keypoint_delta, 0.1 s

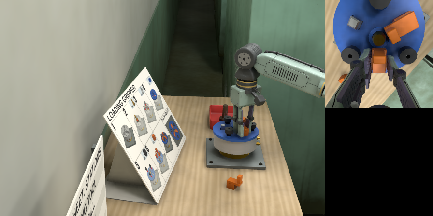R 264 677 1373, 0 100 0, 90 0 44, 25. Base. Camera 1656, 0 40 92, 100 0 0

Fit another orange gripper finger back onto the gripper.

R500499500486500493514500507 B500500500
